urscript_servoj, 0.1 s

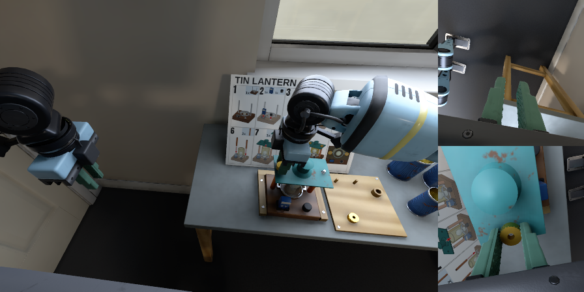R joints 109 31 -87 98 -98 89 158, 512 -126 151, 0 1 -100, -100 1 0, 25. L joints 138 69 -112 130 92 -83 -26, 391 304 206, 0 1 -100, 100 7 0, 17. Torso joints 384. Base. Head 6 50. Camera 199 8 582, 64 7 -76, 11 -99 0
servoj([1.9102, 0.5435, -1.5216, 1.7169, -1.7106, 1.5492, 2.7506]) # right
rq_move(197) # right
servoj([2.4043, 1.1960, -1.9513, 2.2695, 1.6121, -1.4438, -0.4490]) # left
rq_move(216) # left
set_torso([0.384])
set_base([0.000, 0.000, 0.0000])
set_head([0.1072, 0.8712])

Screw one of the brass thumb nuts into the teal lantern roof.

servoj([1.9124, 0.5434, -1.5313, 1.7155, -1.7097, 1.5405, 2.7680]) # right
rq_move(220) # right
servoj([2.4032, 1.1953, -1.9521, 2.2683, 1.6115, -1.4428, -0.4495]) # left
